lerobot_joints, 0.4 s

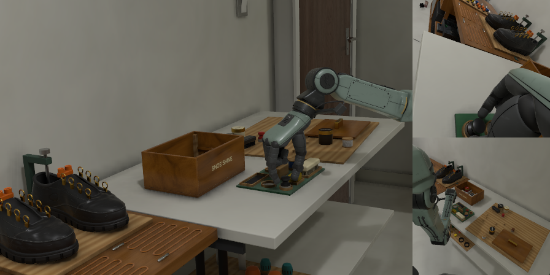R joints -34 9 101 9 -75 -14, 509 349 40, 0 0 -100, 67 75 0, 18, tips 19 31 148, 20 83 150, 8 52 82, -13 49 73. Torso joints 645. Base. Camera 85 1625 481, 44 -87 -24, -90 -44 -5
{"j1.pos": -33.8, "j2.pos": 9.4, "j3.pos": 101.3, "j4.pos": 9.2, "j5.pos": -74.7, "j6.pos": -13.9, "grip.pos": 15, "thumb_x.pos": 19.0, "thumb_y.pos": 30.7, "thumb_z.pos": 148.4, "index_x.pos": 19.8, "index_y.pos": 83.2, "index_z.pos": 150.0, "middle_x.pos": 8.3, "middle_y.pos": 51.9, "middle_z.pos": 82.4, "ring_x.pos": -13.5, "ring_y.pos": 49.4, "ring_z.pos": 72.7, "t1.pos": 644.5, "forward.pos": 0.0, "left.pos": 0.0, "turn_left.pos": 0.0}

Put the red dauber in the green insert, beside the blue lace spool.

{"j1.pos": -33.0, "j2.pos": 10.0, "j3.pos": 103.7, "j4.pos": 9.6, "j5.pos": -77.8, "j6.pos": -14.1, "grip.pos": 15, "thumb_x.pos": 19.1, "thumb_y.pos": 30.8, "thumb_z.pos": 148.4, "index_x.pos": 19.6, "index_y.pos": 83.2, "index_z.pos": 150.0, "middle_x.pos": 8.3, "middle_y.pos": 51.1, "middle_z.pos": 88.3, "ring_x.pos": -13.5, "ring_y.pos": 48.5, "ring_z.pos": 78.9, "t1.pos": 644.5, "forward.pos": 0.0, "left.pos": 0.0, "turn_left.pos": 0.0}
